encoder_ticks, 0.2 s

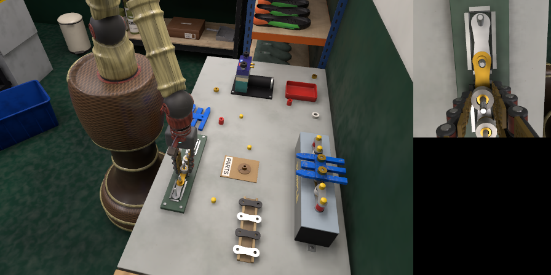R joints 46 16 39 94 0 30 -133, 388 -375 848, 0 0 -100, -100 6 0, 28. Torso joints 222. Base. Camera 562 -970 1623, -11 69 -72, 99 16 0
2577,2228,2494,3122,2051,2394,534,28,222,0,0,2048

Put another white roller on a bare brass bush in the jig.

2578,2229,2495,3122,2051,2392,533,40,222,0,0,2048
